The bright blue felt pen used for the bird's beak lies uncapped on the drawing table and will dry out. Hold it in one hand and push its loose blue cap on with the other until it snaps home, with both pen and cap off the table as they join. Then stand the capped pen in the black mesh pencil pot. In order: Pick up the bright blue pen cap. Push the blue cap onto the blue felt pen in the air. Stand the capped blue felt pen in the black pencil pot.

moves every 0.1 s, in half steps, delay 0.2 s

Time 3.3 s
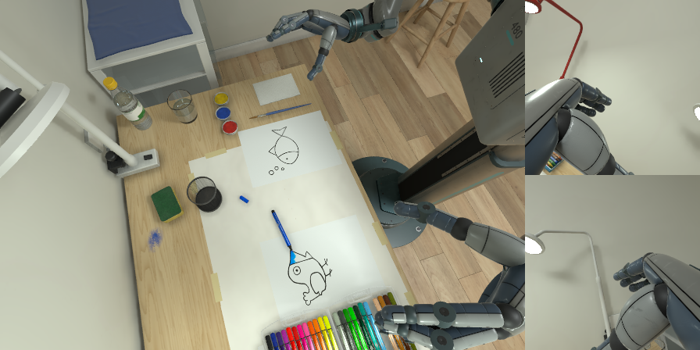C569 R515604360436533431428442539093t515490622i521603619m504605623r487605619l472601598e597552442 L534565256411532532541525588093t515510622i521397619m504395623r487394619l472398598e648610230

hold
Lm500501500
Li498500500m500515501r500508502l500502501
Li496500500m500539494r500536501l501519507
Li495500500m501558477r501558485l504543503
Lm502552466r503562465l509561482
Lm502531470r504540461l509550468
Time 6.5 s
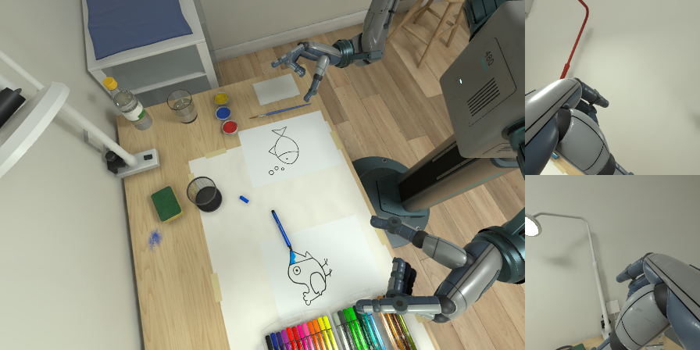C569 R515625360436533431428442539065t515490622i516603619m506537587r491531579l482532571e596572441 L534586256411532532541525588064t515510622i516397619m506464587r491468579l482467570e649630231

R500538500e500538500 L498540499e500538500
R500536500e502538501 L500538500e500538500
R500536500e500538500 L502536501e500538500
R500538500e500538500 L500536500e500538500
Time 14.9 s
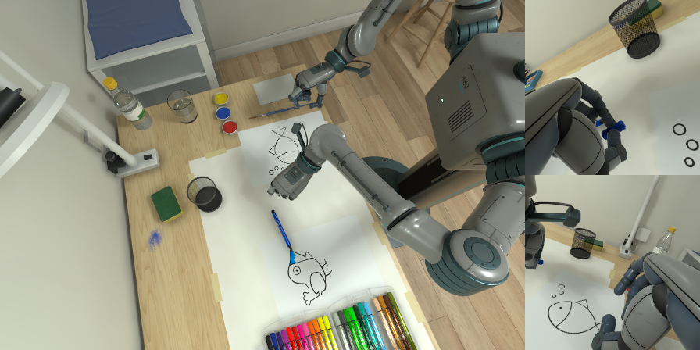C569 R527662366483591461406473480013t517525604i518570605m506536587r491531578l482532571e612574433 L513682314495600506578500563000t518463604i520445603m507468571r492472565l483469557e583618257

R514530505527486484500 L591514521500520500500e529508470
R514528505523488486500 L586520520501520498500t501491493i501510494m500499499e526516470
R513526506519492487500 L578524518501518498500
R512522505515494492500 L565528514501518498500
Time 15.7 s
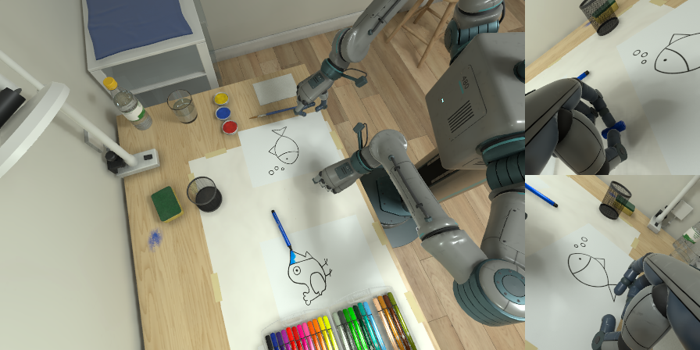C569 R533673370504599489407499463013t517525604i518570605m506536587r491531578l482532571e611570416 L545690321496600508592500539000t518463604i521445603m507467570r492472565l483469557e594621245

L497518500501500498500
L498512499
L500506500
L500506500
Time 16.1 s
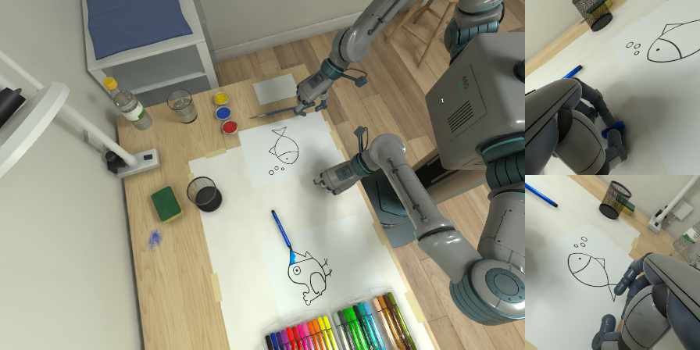C569 R533673370504599489407499463013t517525604i518570605m506536587r491531578l482532571e611570416 L546695321496600509593500538000t518463604i521445603m507467570r492472565l483469557e593623245

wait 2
Lt501495497i500505497
Lt500500499i500501500r500500501
Lt500503501i500498501r500500501
Lt500505500i500496501r500500499
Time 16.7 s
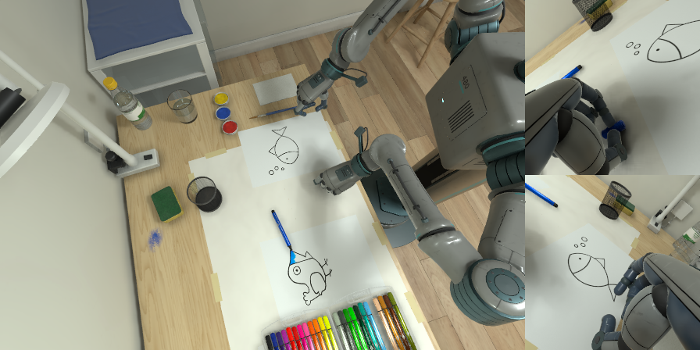C569 R533673370504599489407499463013t517525604i518570605m506536587r491531578l482532571e611570416 L546695321496600509593500538000t518463604i521444603m507467570r492472565l483469557e594623245

Lt500510500i499489501m500500504r500500503l500500502
Lt498514500i499484501m500498509r500499506l500501506
Lt498514501i497485501l499499507
Lt497512501i496488501m500497509l500500507
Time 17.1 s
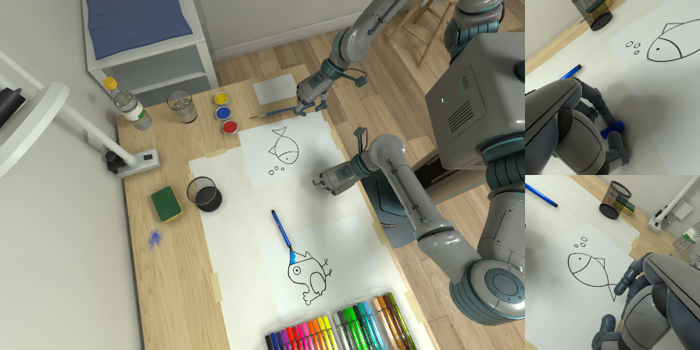C569 R533673370504599489407499463013t517525604i518570605m506536587r491531578l482532571e611570416 L546695321496600509593500538000t518467603i520440604m507467570r492472566l483469557e593623245

Lt499508500m500498507r499499503l500499507
L501504498t500499500i498501500m500498507r499498506l500499507
Lt501493498i501509498m500500502r499499502l500499503
Lt501488497i502514496m500502496r500500497l501500498
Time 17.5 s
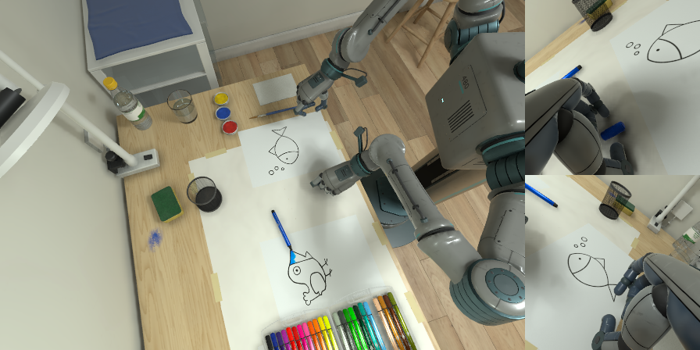C569 R533673370504599489407499463013t517525604i518570605m506536587r491531578l482532571e611570416 L546695321496600509593500538019t516478605i517424605m507465582r492470572l482469565e593623245

L500500500t501488497i502513496m500502496r500501496
L500494500t501491497i501509497m500502496r500501496l502500496
L500484500t500506502i499494503m499499505r500499503l500499502
L500474500m499498506r500499503
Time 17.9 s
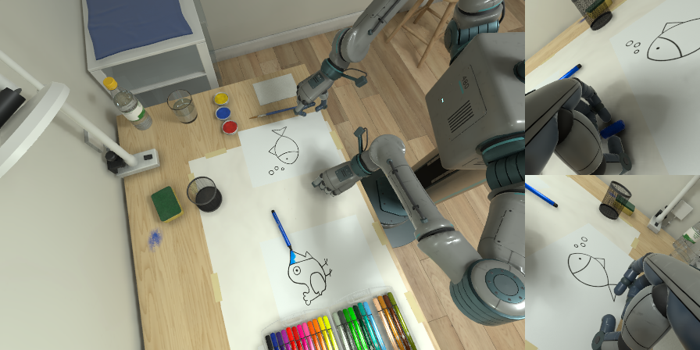C569 R533673370504599489407499463013t517525604i518570605m506536587r491531578l482532571e611570416 L546695321497600509593500538003t517469602i518436602m507466581r492470574l482469566e594623245

L500476500
Re496504510 Lr500499503l500499502
Ll500499502
R501502498e495506517 Ll500500503
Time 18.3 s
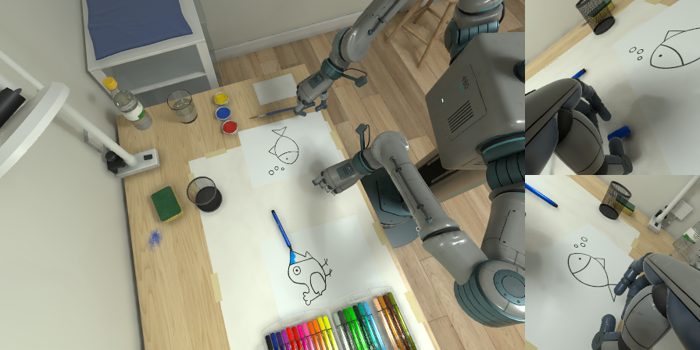C569 R533673370504599489407499463013t517525604i517570605m506536587r491531578l482532571e611570416 L546691321496600509593500538011t517474604i518431605m506464586r492469576l482468567e595621244

hold
R500500500e494508522 Ll500500502
R500498500501498498500
Re492510527
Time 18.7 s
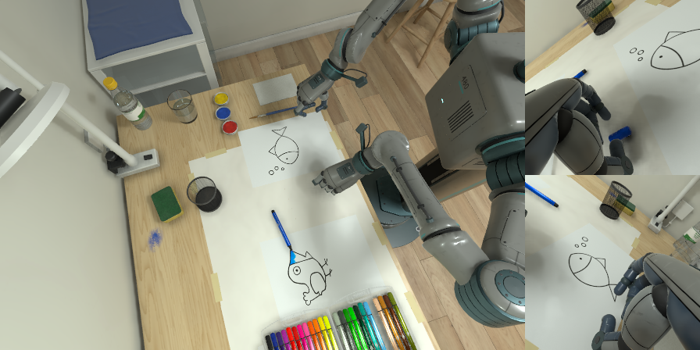C569 R533673370504599489407499463013t517525604i518570605m506536587r491531578l482532571e610571419 L546690321496600509593500538012t517475604i518430605m506464586r492468578l482468570e595621244

R500502500498500499500e490512529
Re491518535
Re489522543
R500500500e485530553
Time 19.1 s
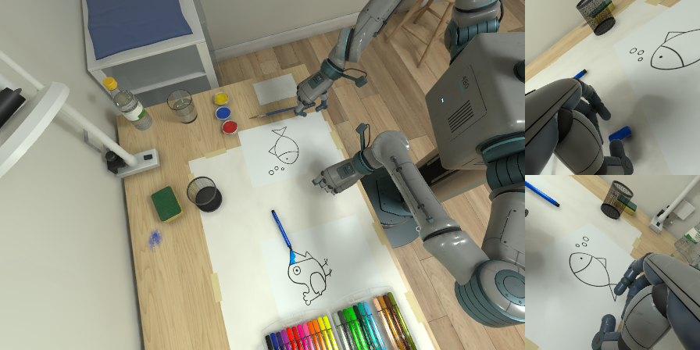C569 R533673370505599489407500462013t517525604i518570605m506536587r491531578l482532571e608573425 L546690321496600509593500538012t517475604i518430605m506464586r492468579l482468570e595621244

Re483540562
R501500498e480552568 L500500500
R506502484e482534535 L491484492
R513504464e485502487 L475462480497500500500
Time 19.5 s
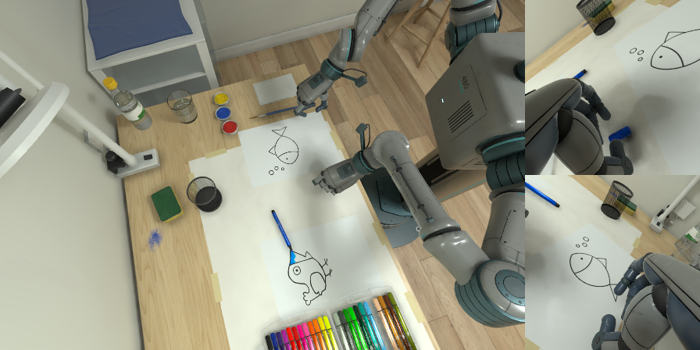C569 R533673370505599489407500462013t517525604i518570605m506536587r491531578l482532571e606580437 L546690321496600509593500538012t517475604i518430605m506464586r492468579l482468570e595621244

R523504438e487476448 L454456462496498499500
R530506420e488468426 L434462447494498498500
R533510411e487470414 L421474441494498498500
R533514411e487478412 L417484437494498498500
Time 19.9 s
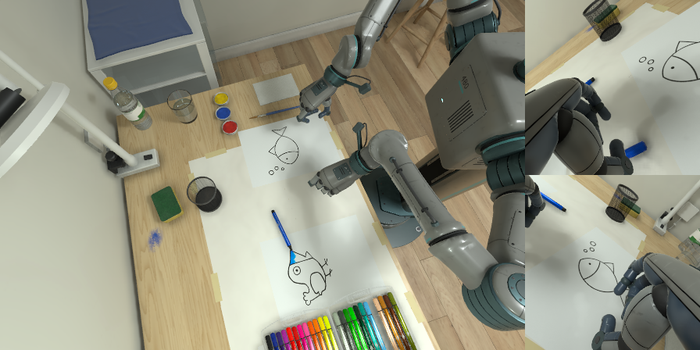C569 R536674362505599489407500462013t517525604i518570605m506536587r491531578l482532571e602582436 L541684317497600507592500538012t517475604i518430605m506464586r492468579l482468570e598620243

R531518410500500500500e484486409 L416494434494498498500
R528524410e483496413 L419504437494498498500
R522532421e479506421 L425514442493498499500
R516538437e477514435 L436522452493498499500
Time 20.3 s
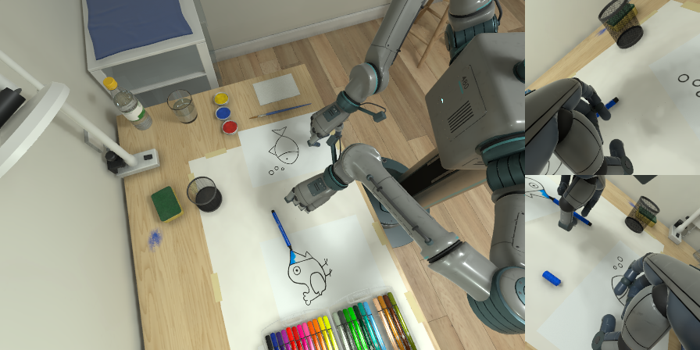C569 R543677343505599489407500462013t517525604i518570605m506536587r491531578l482532571e599577417 L523680303499600503592500539012t517475604i518430605m506464586r492468579l482468570e599620242

R507538456 L453530466
R500536473 L472536481497500500500
R495524488 L487528491
R497510497 L497510497499500502500
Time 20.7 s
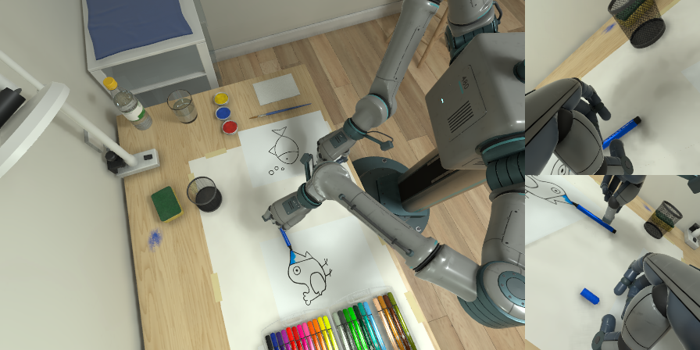C569 R546685328505599489407500462013t517525604i518570605m506536587r491531578l482532571e594579402 L509685293501600499591500540012t517475604i518430605m506464586r492468579l482468570e595621244

hold
hold
R498502493500504500500t500502501i500497500 L495504506t500498500i500502500
R498506485500506500500t500502500i500497499m500500499r500500499l501500500 L490508515t500497499r500501499
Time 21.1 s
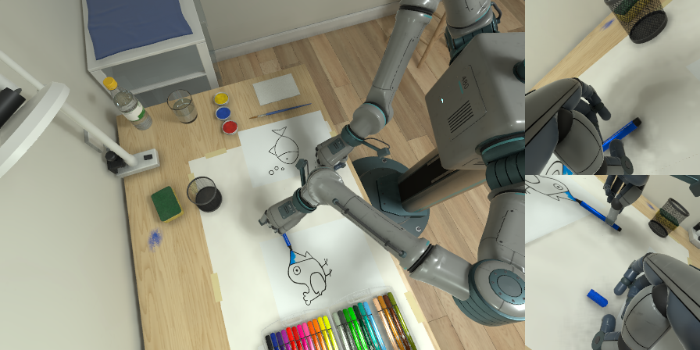C569 R546688326504599489407500462013t517525604i518570605m506536587r491531578l482532571e592581400 L507688292501600498591500540012t517475604i518430605m506464586r492468579l482468570e594622245

R498508485500508500500t501508498i501492497m500499497r500499496l501500498 L488512516t501492498i501507498m500501497r500501496l501501498
R498508487500508500500t500502499i500497499m500500499r500500499l501500500 L491514513t500498499i500502499m501500500r500501499l501500500
R498510490500506500500t500506498i501493497m500499497r500499497l501500498 L495516509t501494498i501507497m500501497r500501496l501500498
R501516493500504500500t500498501i500502501m500501502r500500501l500501502 L498518506t500501500i500501500m500499502r500500501l500499501
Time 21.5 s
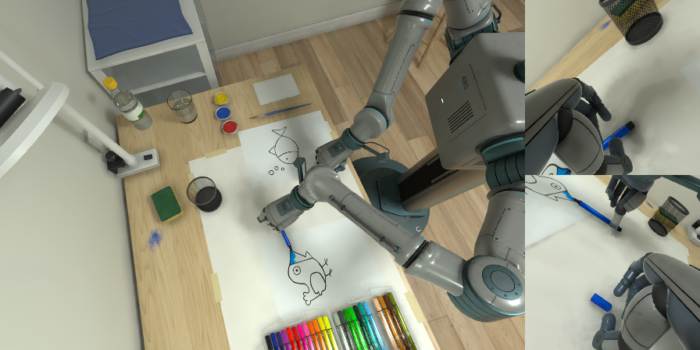C569 R546689324504599489406500466009t517528604i518567605m506536586r491531578l482532570e591582397 L506690294501600498591500540008t517472603i518433605m506464586r492469578l482468570e591623247

R500516497 L499514502t500502502i500498502l500499502e496510502
R498512499i499504502 L500512500e497510500
R500508500m500500501 L500510500e496510502
R500508500 L498506499t500501500
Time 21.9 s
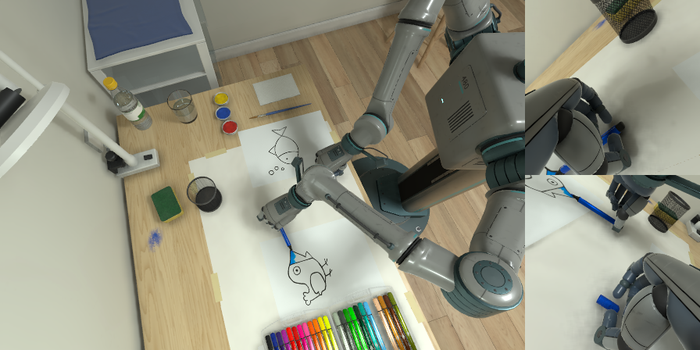C569 R545692323504599489405500469006t518530603i518565604m506536586r492531578l482532570e590584394 L505693295501600498591500540004t518469603i518436604m506464586r492469578l482468569e590624248

R500506500 L500506500
R500504500 L500506500
hold
Li499500500
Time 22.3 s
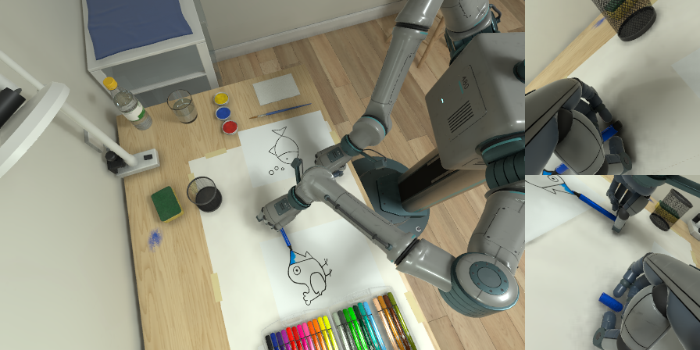C569 R545694322504599489405500469008t518529604i518566605m506536587r492531578l482533570e589585393 L505695295500600498591501541007t518471604i518433605m506464587r492469579l482467570e590625248

L500504500500500497500
hold
hold
Rt500505500i501496500 Lt500495500i501504500
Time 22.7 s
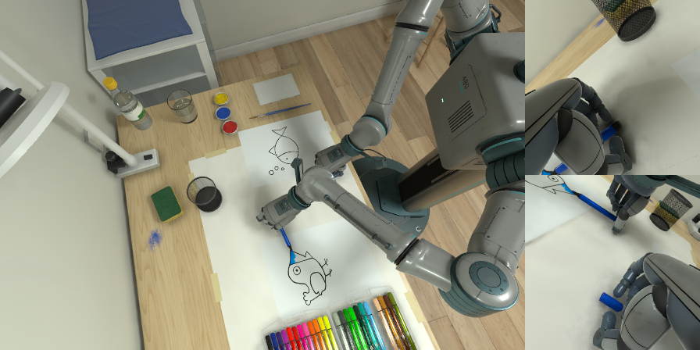C569 R545694322504599488405500469008t518529604i518566605m506536587r492531578l482533570e589585393 L505695295501600498591500540007t518471604i518434605m506464587r492469579l482467570e589625248

hold
R500502500i501496500 Li501504500
Ri500495499 L503504500i500504500
R500502500t500501500 Lt500499500i500504499
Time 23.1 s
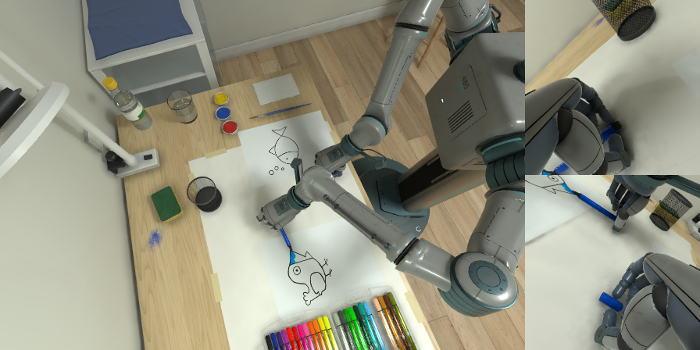C569 R545694323504599488405500469002t518532604i519563605m506536587r492531578l482533570e589585393 L505695295501600498591500541002t518467604i519437604m506464587r492469579l482467570e589625248

Rt500502500i500495499 Lt500499500i500504499
Rt500503500i501496499 Lt500497500i501504499
Rt500503500i501496499 Lt500497500i501504500
Rt500500499i500499499 Li500500501
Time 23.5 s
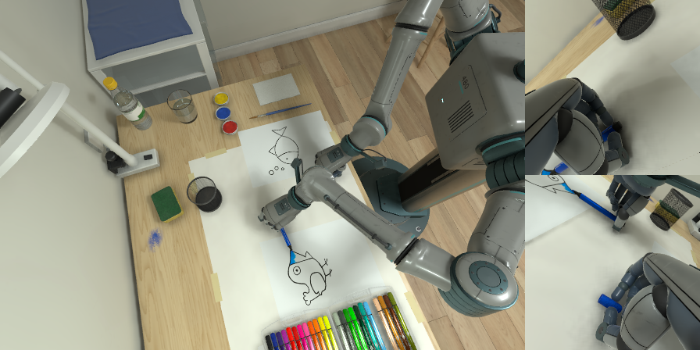C569 R546694323504599488405500469000t518534604i519558604m506536587r492531578l482533570e589585393 L505695295501600498591500541000t518466604i519441603m506464587r492469579l482467570e589625248

Rt501504497i501495497m500499497r500499497l501499498 Lt500497498i500503498m500500499r500500498l500500499
Rt501509495i502491494m500498496r500499496l501499496 Lt501493496i501507496m500502496r500501496l501501496
Rt501510495m500498496l502499496 Lt501490494i502510494
Rt500511495i501490494m500498496r500499496l502500496 Lm500502496r500501496l502501496
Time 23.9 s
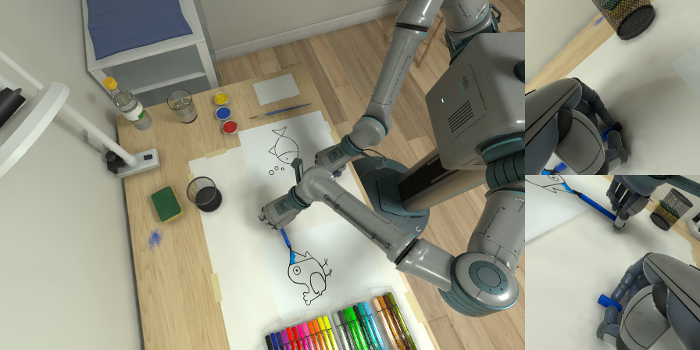C569 R545694323504599489405500469000t518536603i519557603m506536585r492531577l482532569e589585393 L505695295501600498591500540000t518464604i519442603m506464586r492469578l482467570e589625248

R498498499t501511494m500498496r500499496l502500496 L498498499t501488494i502510494m500502496r500501496l502501496
R498494499m500499496r500499496l501499496 L498494499m500502496r500501496
R498488499t502512492i498491495m500499496r500499496l501499496 L500486500m500501496r500501496l501501496
R500482500m500499496r500499496l500499496 L500480500m501501496r500501496l501501496
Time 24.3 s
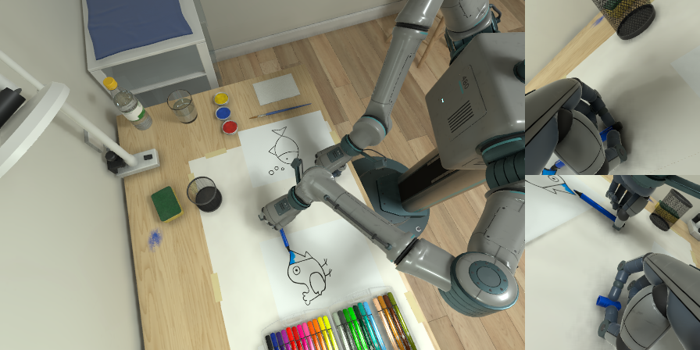C569 R545694322504599489405500469000t517537605i524555602m506533580r492530573l483531564e589585393 L505695295502600497591500540000t518463604i519444603m506466581r492470573l484469564e589625248

R502476501t502508494i497494497m500499496r500499496 L499476502m501501496r500501496
R502474504t502506496i500495498m501499496r500499496l500500497 L499474502m500501496r500501496l500500497
R497474527502498504500i501495498m501499496r500499496 L502478501496508499500t502489493m500501496r500501496
R495472554503494508500t501506495i501495497m500500496r500500496 L502480501490518496500
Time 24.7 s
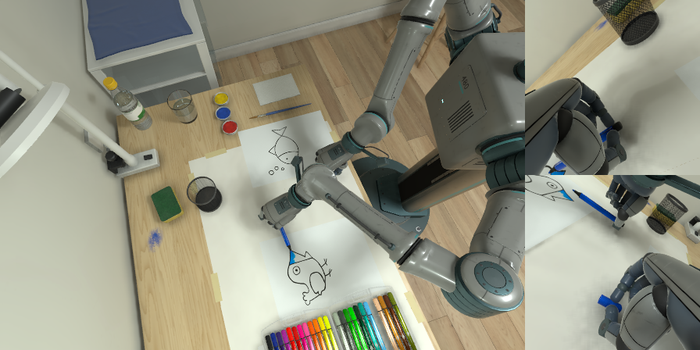C569 R545689323504599488405500469000t518537604i519556603m507532575r492528569l483530559e591583394 L505691295501600498591500540000t518463604i519444603m507468576r492471569l484470560e590624248

R483464573502488513500l500501499 L505482504487526494500m500500497r500500496l500499499
R468454581504484517500t501507495i501494497m500501498 L506480505484530494500
R454450574506482521500m500501498r500501498 L506484505484532494500
R440448562506480524500t501508494i501493496r500501498 L508488507483532495500m500499498r500499498
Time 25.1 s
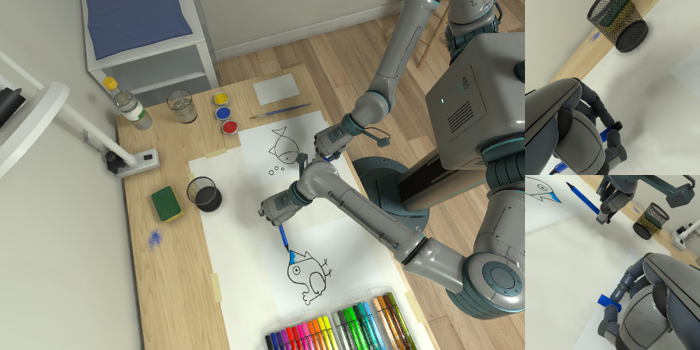C569 R542682335496599490407493463000t518537604i519556603m507532571r492528565l483531557e595578404 L506686295503599490596500527000t518463604i519444603m507468572r492472566l483469557e591621248

R429446550507478525500t501509493i501492495 L510490504483532495500
R424446537506478527500t501510493i501491495 L509490505481532497500
R421448521507478528500t501511492i502491494 L512492505483532498500
R417452510507476528500 L512494505482532500500
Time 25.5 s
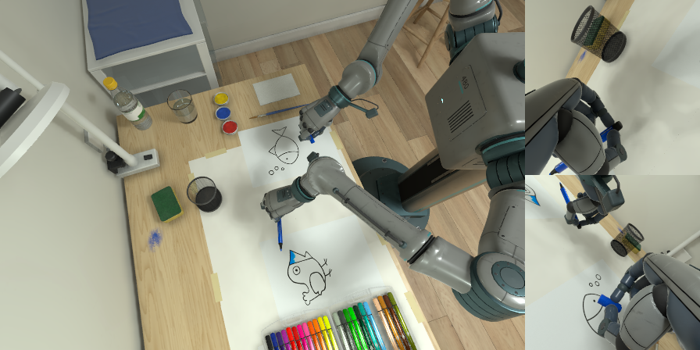C569 R528670348480598493417479449000t518537604i519556603m507533570r492529564l483531556e600577419 L507683296502597476600499502000t518463604i519444603m507467570r492471565l483469557e592619247

R420456491507476528500 L512494505483532501500e511504491
R422458477506478529500 L512494505483532501500
R431466455505478528500 L513496503485532502500
R436472436506478527500 L513496503485534502500
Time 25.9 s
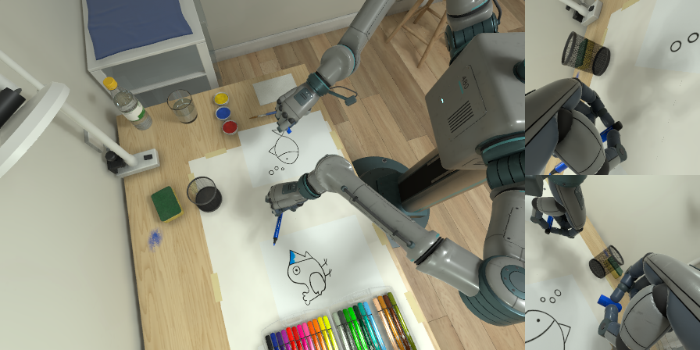C569 R510659349461592494433467433000t518538604i519556603m507533570r492529564l483531556e597580424 L510682297494593463598498478000t518463604i519444603m507467570r492471565l483469557e594618246

R455484423504482522500e457532464 L513498503486534504500
R477494421503486518500e464528463 L513498503486534504500
R493500432501492511500e471524469 L513496503488534505500e523492489
R500504449500496506500 L512496505489534504500e525466496
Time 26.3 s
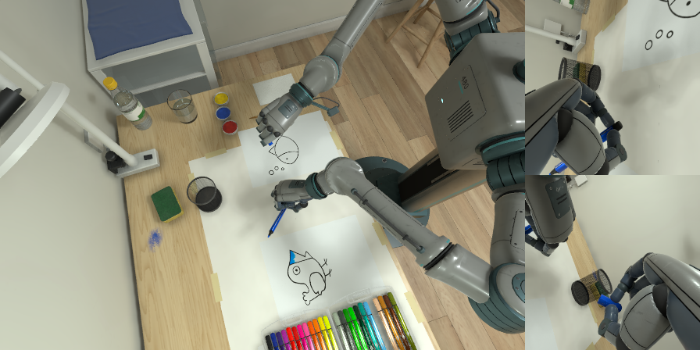C569 R498654335447584491450460423000t518538604i519556603m507533570r492529564l483531556e588587419 L512681297481588456589496454000t518463604i519444603m507467570r492471565l483469557e598618243

R501504472499498504500 L512496505490536505500e526448504
R501500490 L511496502490536505500e528436511
L511498502492536503500e525430520
L513498501492536503500e524430527
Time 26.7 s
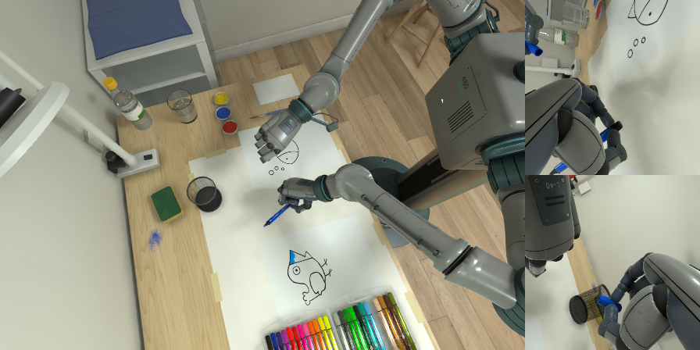C569 R497654325443581489455458421000t518538604i519556603m507533570r492529564l483531556e583590413 L514680298466583456574495433000t518463604i519444603m507467570r492471565l483469557e603612242

L511498499492534503500e521430534
L510498501493534502500e515432543
L509498502493536502500e512430553
L509496502494538500500e507432565
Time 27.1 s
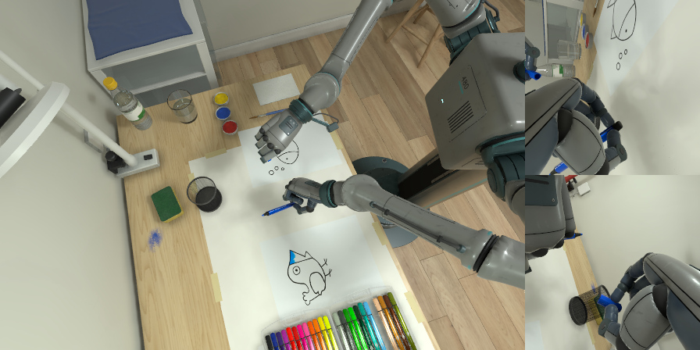C569 R497654325443581489455458421000t518538604i519556603m507533570r492529564l483531556e583591414 L516679299452579462553492416000t518463604i519444603m507467570r492471565l483469557e609597247

L509496502494538500500
L509496502494536500500e497454561
L509500502496536499500e495474539
L510500501494538498500e494488522
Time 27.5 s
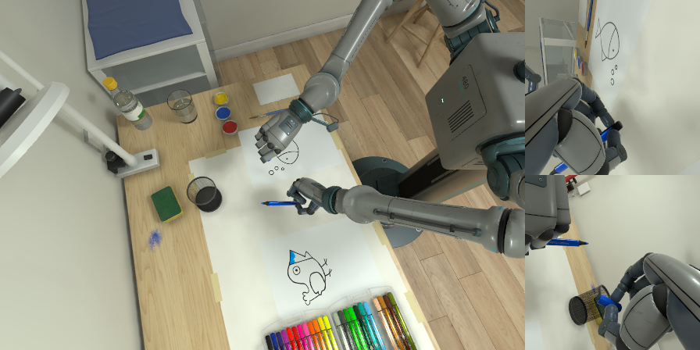C569 R497654325443581489455458421000t518538604i519556603m507533570r492529564l483531556e583591414 L518678299442577473529488405000t518463604i519444603m507467570r492471565l483469557e610583260

L507500501494538498500e495496512
Rt502512491i502491495 L506500502494536498500
L504498501494536498500
L503498503493536496500
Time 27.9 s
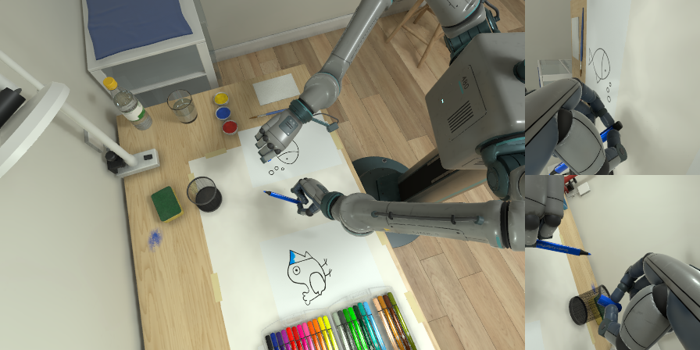C569 R497654325443581489455458421000t518538604i519556603m507533570r492529564l483531556e583591414 L520678300437577487501484401000t518463604i519444603m507467570r492471565l483469557e610579266

L503498503493536496500
L503496503494536495500
L502496504492536493500t501488492i502509495r499500498
L499496504491534495500e477502520
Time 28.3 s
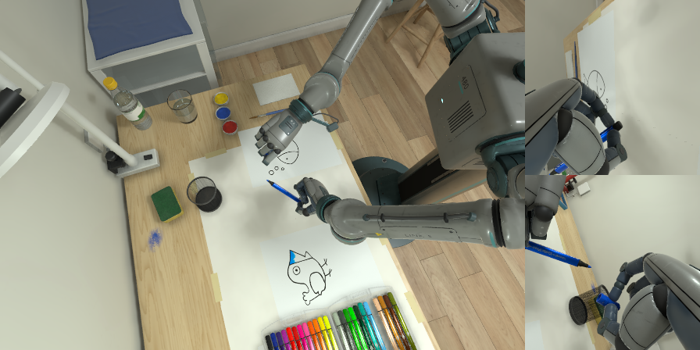C569 R497654325443581489455458421000t519538604i522556604m507533570r492529564l483531556e583591414 L521677301437578501474480406000t518463604i519444603m507467570r492471565l483469557e607579268

L499498504493532496500
L497496503493528496500
L497496503495522496500
L497496503497516497500
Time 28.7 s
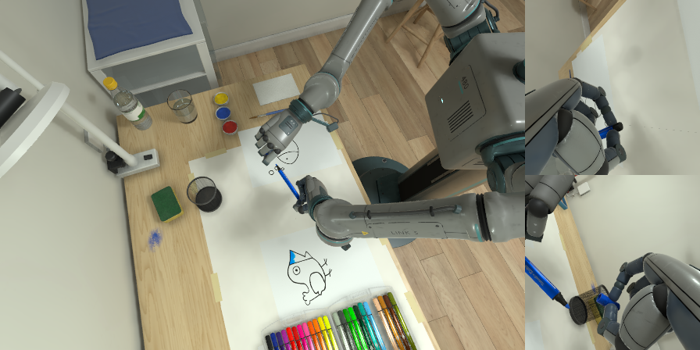C569 R497654326443581489455458421000t519538604i522556604m507533570r492529564l483531556e583591414 L521677302441580512450476417000t517462604i523444603m507467570r492471564l483469557e603580271

L499500502497508497500
hold
hold
R506508505498504499500t501513490i499488492l501500501 Lt504486490i499511493
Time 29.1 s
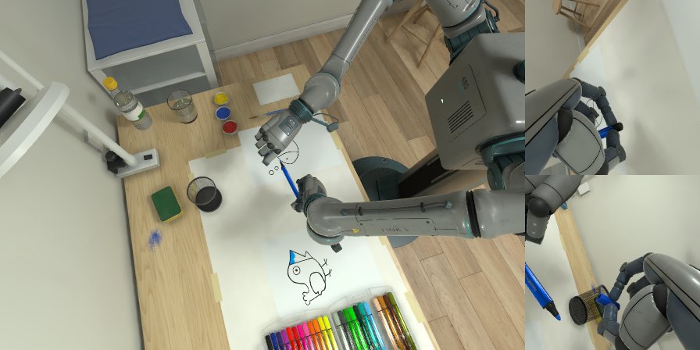C569 R497654325443581489455458421000t519538604i522556604m507533570r492529564l483531556e583591414 L520676303444582516441475423000t517462604i523444603m507467570r492471564l483469557e600581273

R512516511496508499500t502518486i500484488 Lt504482486i500515489
R514518512494510500500i501484488 Lt504481486i501516489
R511516512493512502500t503520485i502483488
R509514508493512502500 Lt503480485
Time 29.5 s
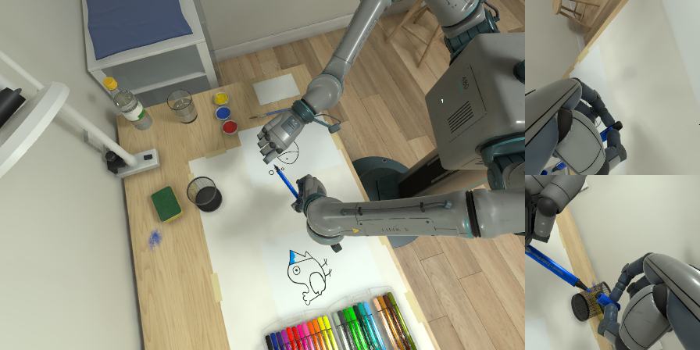C569 R499656327443581490452456424000t519538604i521556604m507533570r492529564l483531557e582592416 L520676303444582516441475423000t518462604i519444603m507467570r492471564l483469557e600581273

R508512507493512499500
R508512507493512499500 L500500500499500502500
R509510505494512500500
R508510507493512502500
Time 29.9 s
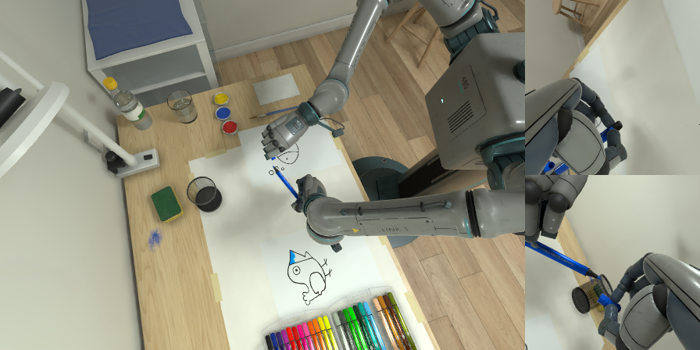C569 R500659329442581490445452431000t518538604i519556604m507533570r492529564l483531557e580596420 L520676303444582515442475423000t518462604i519444603m507467570r492471564l483469557e600581273

R508508507493512502500
R506508505493512499500
R506508505493514499500
R506508505494514500500
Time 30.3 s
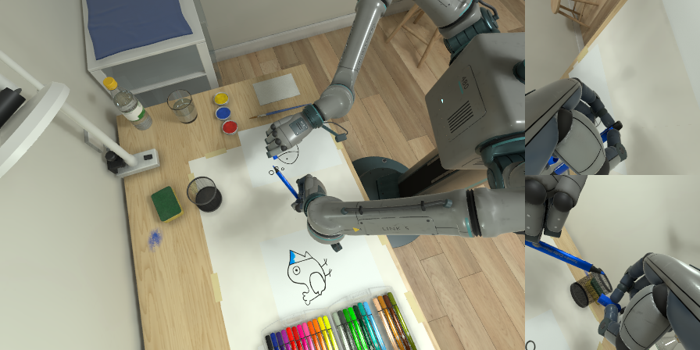C569 R502661330440580492440448439000t518538604i519556604m507533570r492529564l483531557e579599422 L520676303444581515442474423000t518462604i519444603m507467570r492471564l483469557e600581273

R505508504494512500500
R505508504494512500500
R505506504493512502500
R505506504494510500500
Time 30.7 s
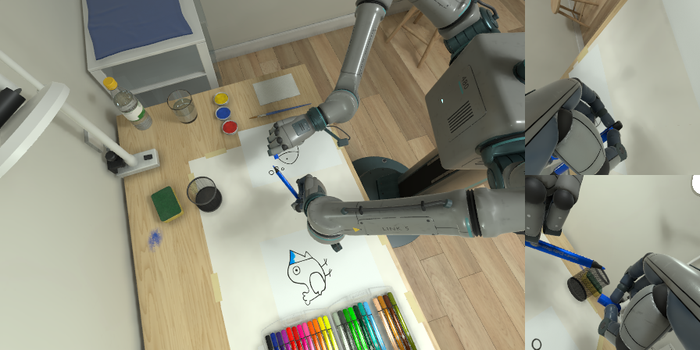C569 R503663332440579493434446448000t518538604i519556604m507533570r492529564l483531557e578601422 L520676303444581515442474423000t518462604i519444603m507467570r492471564l483469557e600581273

R503506505496508499500
hold
hold
R500500500
